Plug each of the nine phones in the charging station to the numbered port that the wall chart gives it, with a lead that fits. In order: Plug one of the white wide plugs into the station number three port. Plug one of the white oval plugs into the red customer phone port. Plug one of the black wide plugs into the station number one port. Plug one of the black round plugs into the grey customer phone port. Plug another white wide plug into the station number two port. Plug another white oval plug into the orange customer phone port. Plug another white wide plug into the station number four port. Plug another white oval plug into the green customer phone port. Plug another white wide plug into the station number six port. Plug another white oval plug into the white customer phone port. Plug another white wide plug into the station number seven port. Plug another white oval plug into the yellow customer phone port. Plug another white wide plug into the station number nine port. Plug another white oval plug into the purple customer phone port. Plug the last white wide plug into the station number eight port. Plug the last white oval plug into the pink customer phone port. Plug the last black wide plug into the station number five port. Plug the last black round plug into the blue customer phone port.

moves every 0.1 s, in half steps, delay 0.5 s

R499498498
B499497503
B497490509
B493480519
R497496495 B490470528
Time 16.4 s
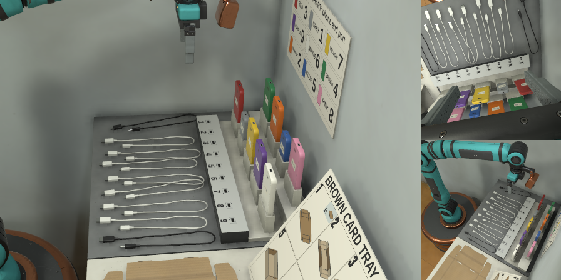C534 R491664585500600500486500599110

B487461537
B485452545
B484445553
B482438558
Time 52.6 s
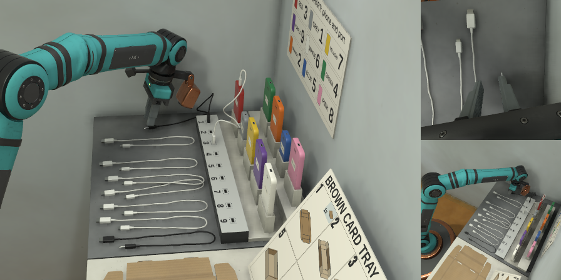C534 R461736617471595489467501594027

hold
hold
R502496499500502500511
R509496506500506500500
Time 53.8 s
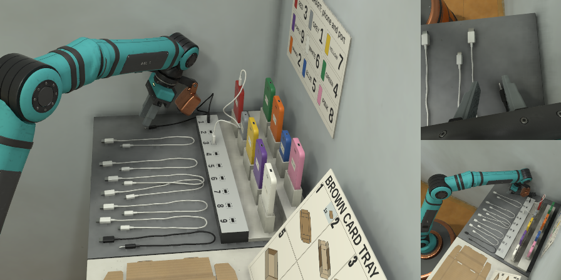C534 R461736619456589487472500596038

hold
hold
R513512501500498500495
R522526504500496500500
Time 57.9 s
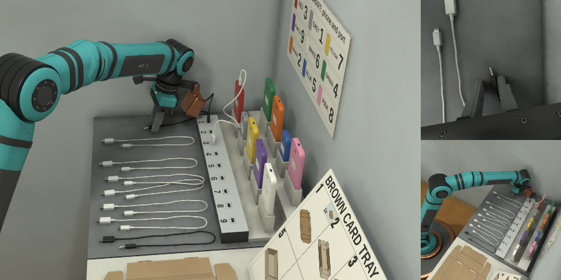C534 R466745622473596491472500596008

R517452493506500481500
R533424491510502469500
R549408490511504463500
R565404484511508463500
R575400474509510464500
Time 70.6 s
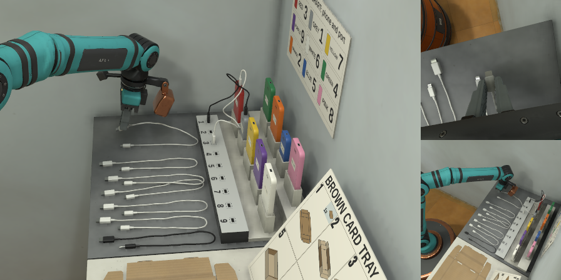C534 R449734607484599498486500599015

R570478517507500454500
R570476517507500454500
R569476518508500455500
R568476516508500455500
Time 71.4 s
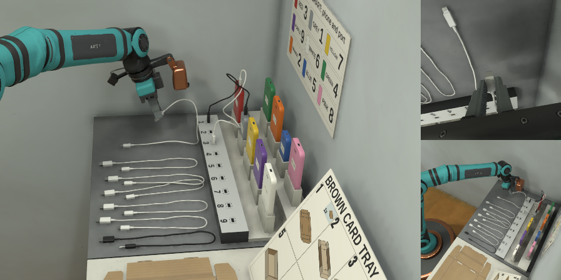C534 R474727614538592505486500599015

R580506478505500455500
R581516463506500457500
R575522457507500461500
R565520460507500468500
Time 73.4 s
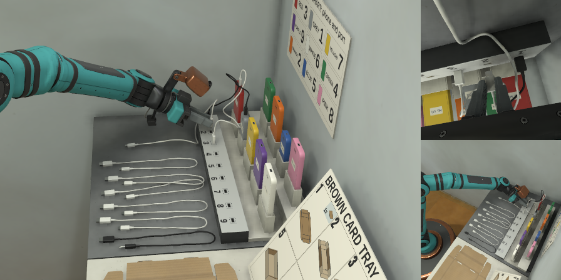C534 R508729607586550512486500599015

R500510497
R500510497
R500512497
R500516497
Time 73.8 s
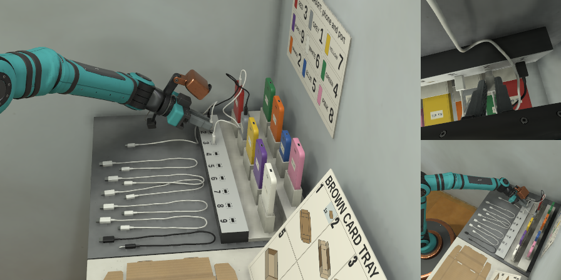C534 R508731607586550512486500599015

R500518497
R500518497
R500516497
R500498497500500500500
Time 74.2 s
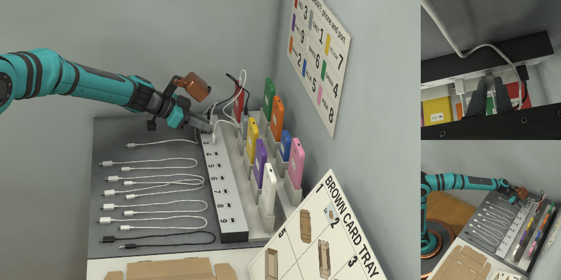C534 R508733608586549513486499599015

R500498497498500501500
hold
hold
hold
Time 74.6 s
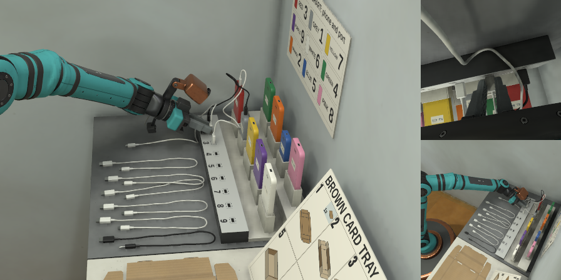C534 R508734608587548513486499599015

hold
R500498497501500502515
R500498497500500503513
hold
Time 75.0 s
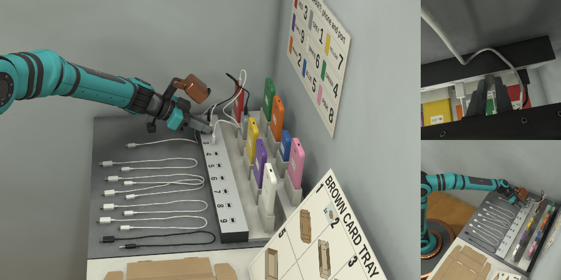C534 R508734608586549513486500599015

hold
R495494496
R471486493
R446480489501502504500
R435482487497502517505
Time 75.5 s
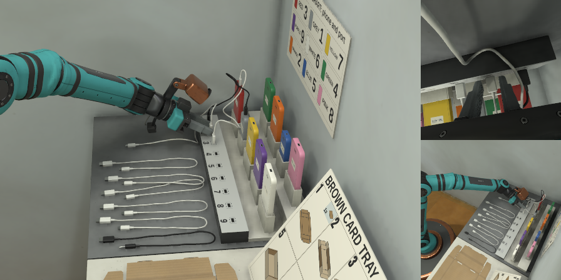C534 R508734607586550513486500599028

R438492488496502532500
R449504490493500542500
R453508492495500545497
R455508492493500546500
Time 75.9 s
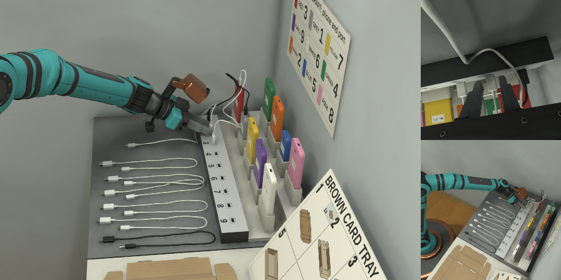C534 R504733607586550512486500599028

R455506492495500545500
R454506491493500546500
R454506491495500545500
R453506492493500546500
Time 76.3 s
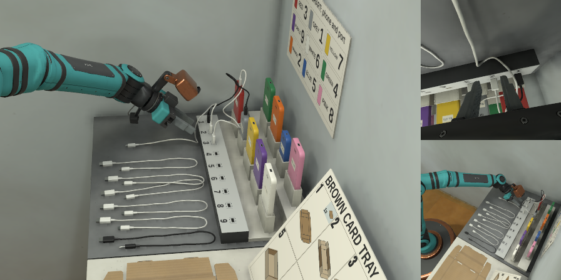C534 R493733605573568510486500599032

R453504492495500545500
R453504492492500545500
R454502491494500543500
R453502489493500546500
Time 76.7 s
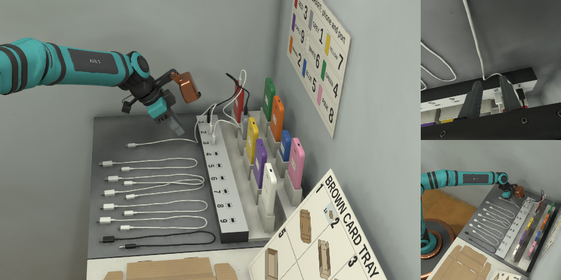C534 R485735604551586507487500599030

R453502489493500546500
R451500490493500546500
R451500490492500545500
R451498490494500543500
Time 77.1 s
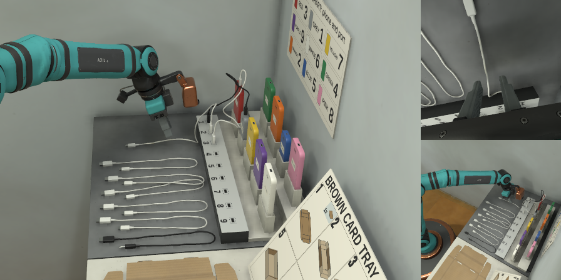C534 R477736603526596503486500599030

R453500489492500545500
R453498489493500546500
R456498489494500543500
R461496490495500538500
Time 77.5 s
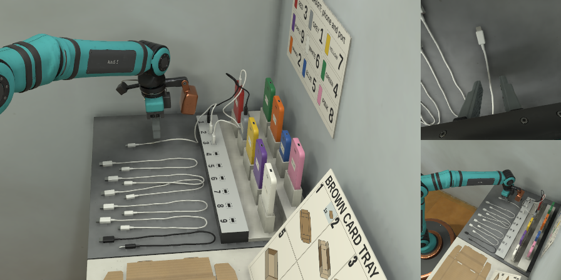C534 R468736602499600500486500599030

R467496491495500531500
R475496493496500525500
R484498494497500517500
R492498496
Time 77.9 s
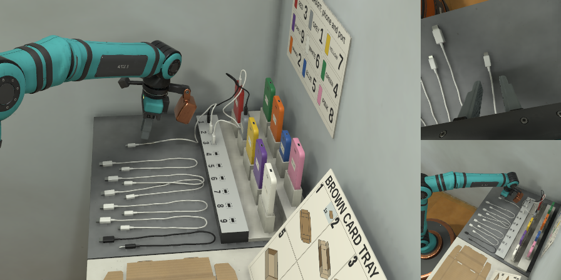C534 R460736601472596496486500599030

hold
hold
hold
R499514498498504501495
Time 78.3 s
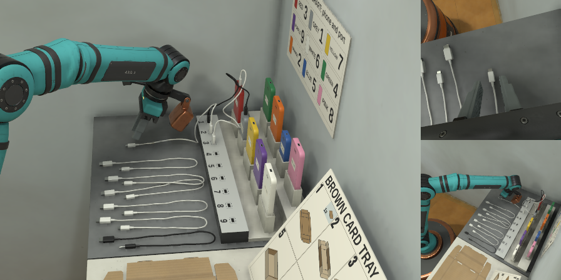C534 R455736600457590494486500599030

R498530497
R495538496498506501500
R494532495
R493522497
R493518497
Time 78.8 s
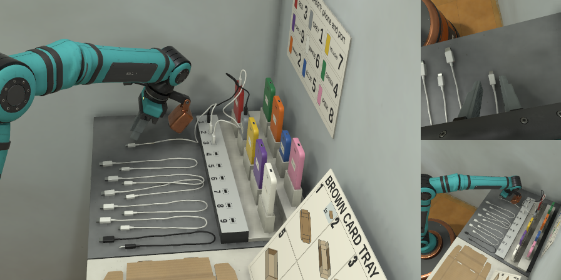C534 R454736600456589494486500599028

hold
hold
hold
R499498498502500499475
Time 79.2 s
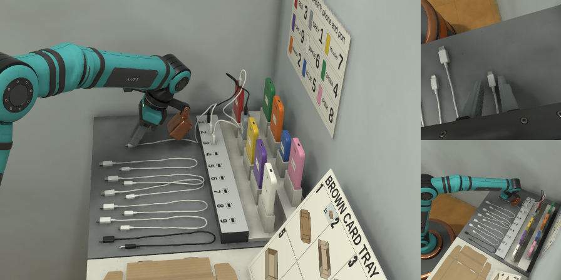C534 R454743599455589494489501599025

hold
hold
hold
hold
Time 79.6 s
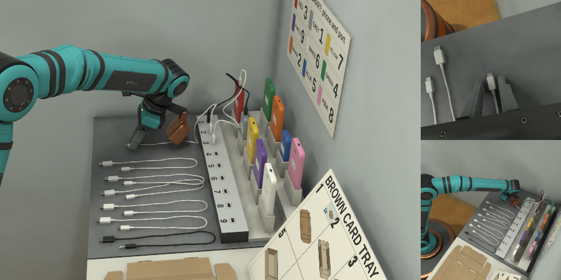C534 R453745599455589494489501599025

hold
R509474499501500492500
R519452499502500479500
R540424499505500465500
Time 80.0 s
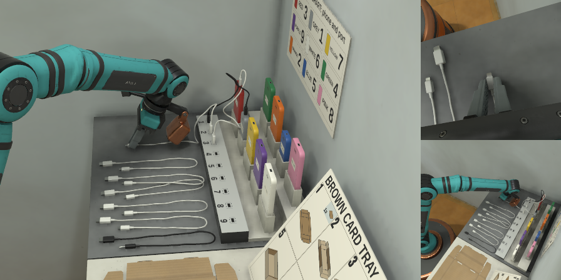C534 R453745599455589495489500599011

R561414496506498459500
R586408494508498455500
R601410490507498454500
R608410488506498452500
R610408486506498452500
R611408488506498452500
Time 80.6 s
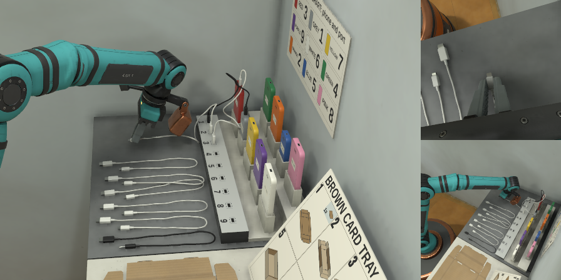C534 R457736599468595496489500599011

R610410489507500454500
R605416490506500452500
R604422491506498452500
R597428493507498451500
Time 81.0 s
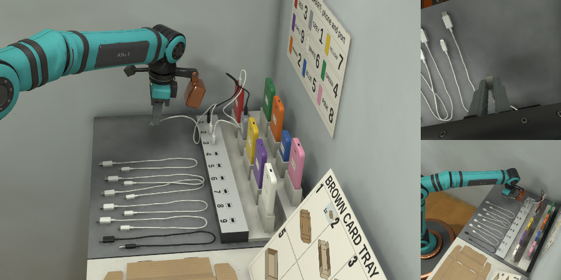C534 R475720598495600500487500599011

R596436494507498451500
R590444496507500451500
R587450495506500452500
R585452496507500454500
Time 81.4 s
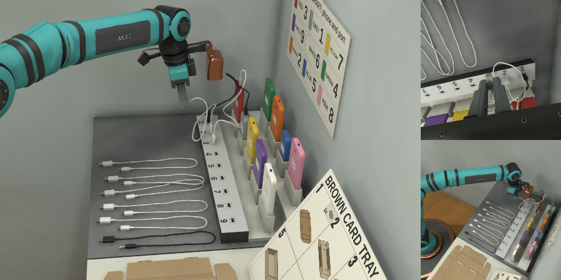C534 R494705596523597503487500599011

R584454495508500453500
R584454495508500453500
R586458491507500451500
R596476479505500455500
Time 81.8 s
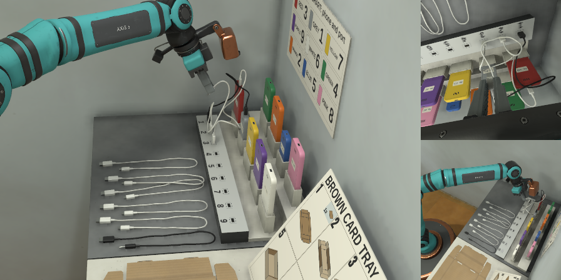C534 R511694596550586507486500599011

R604498464506500459500
R601518456505500469500
R587524456504500478500
R562522464501500484500
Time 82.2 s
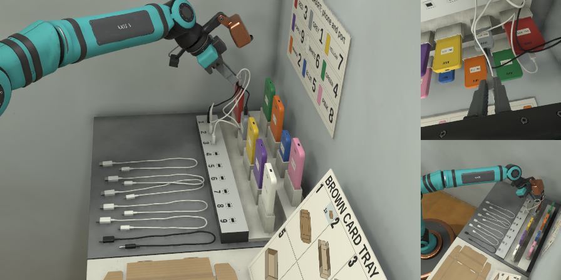C534 R526686595572569510486500599011

R540516474502500489500
R520506486
R508502494500500497500
hold
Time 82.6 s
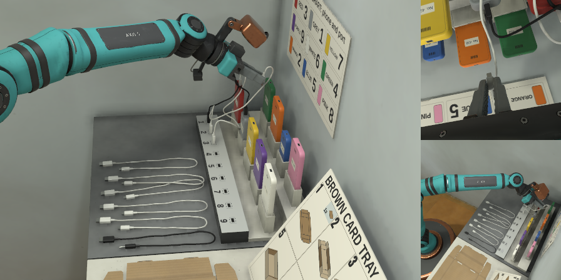C534 R544686589586550512486500599011

hold
hold
hold
R496502498
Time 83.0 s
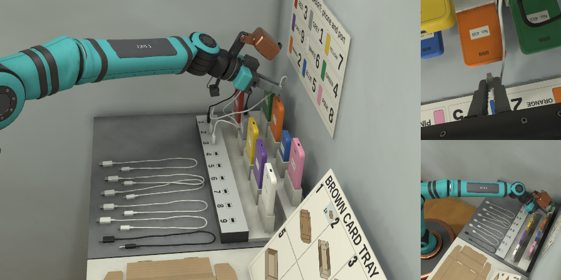C534 R551689585588545513486500599011

R495506496
R496510498
R498510497
R499510498
R499510498
R499510498
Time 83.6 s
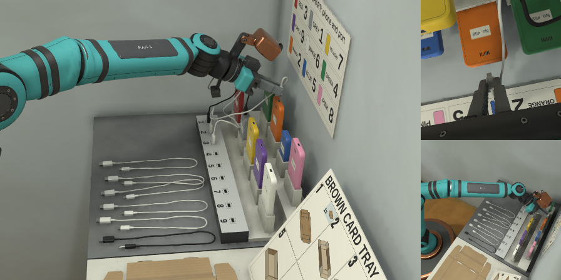C534 R551689585589545512486500599011

R499512498
R499512498
R499512498
R499516498
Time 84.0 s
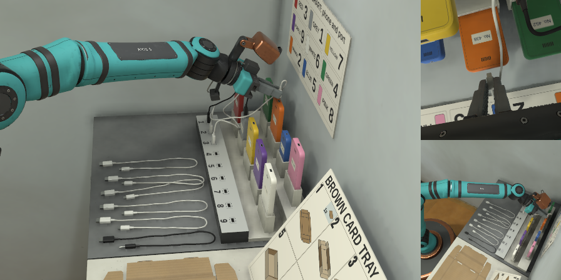C534 R551691585589545513486500599011

R499518498
R499514498
R500514497
R499498498500500500500
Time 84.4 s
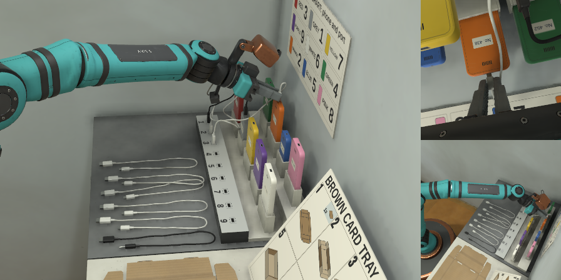C534 R551693585589544513486500599011

R500498497500500503500
hold
hold
R499498498
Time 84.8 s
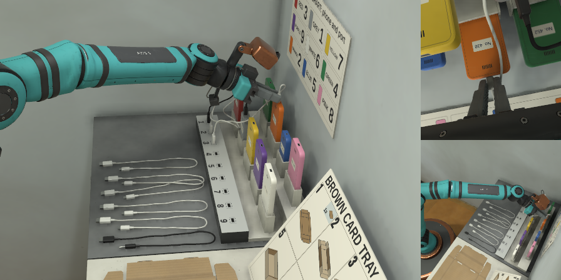C534 R551694585589543513486500599011

hold
R499498498500500500514
R499498498500502500513
hold
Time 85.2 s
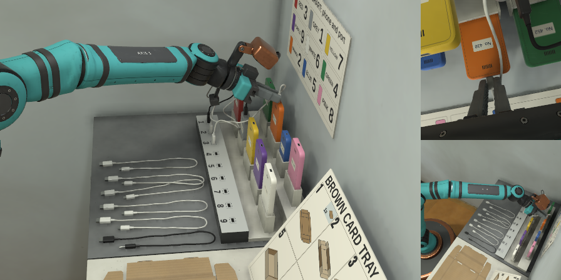C534 R551694585589544513486500599011

hold
R496494498
R479480495500500503500
R457462491499500506500
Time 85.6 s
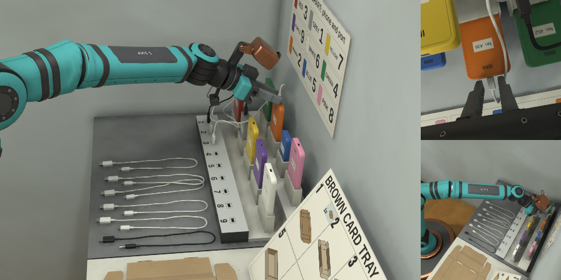C534 R551694585589544513486500599025

R436450489497500517500
R423456488496500529510
R417472490494500541500
R414490489494500543500
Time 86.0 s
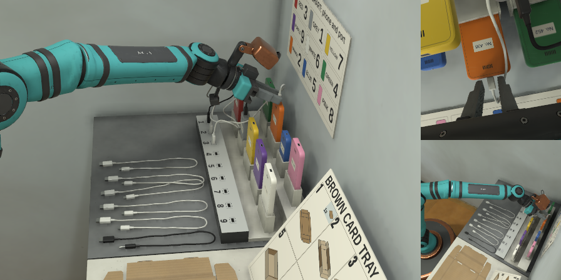C534 R550694585589544512487500599024

R408510491494498543500
R403526490495498545500
R397540492493500546500
R397546492493500546500
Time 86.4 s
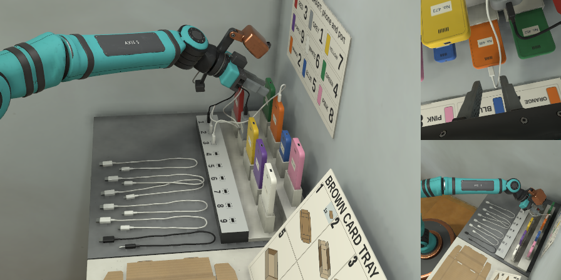C534 R538686583581557511487500599034

R395548490492500545500
R397548489492500545500
R397550489493500546500
R398554491493500546500
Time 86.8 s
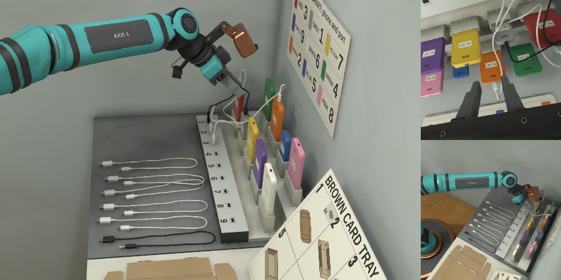C534 R521690582563577509486500599034

R399558492493500546500
R401560491492500545500
R404562492492502545500
R404564489493502546500
